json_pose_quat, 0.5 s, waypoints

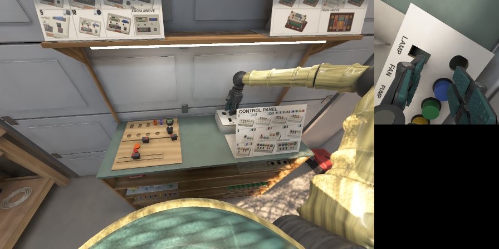R 777 -444 974, 0 0 -100, 99 15 0, 47. Base. Head -10 44. Camera 131 -15 1519, 71 -12 -69, -17 -98 0
{"arm": {"position": [0.777, -0.444, 0.974], "rotation": [0.002, 0.651, 0.759, 0.001], "gripper": 0.047}, "base": [0.000, 0.000, 0.000], "head": [-0.174, 0.767]}

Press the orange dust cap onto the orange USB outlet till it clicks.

{"arm": {"position": [0.742, -0.245, 0.966], "rotation": [-0.002, 0.511, 0.860, 0.001]}}
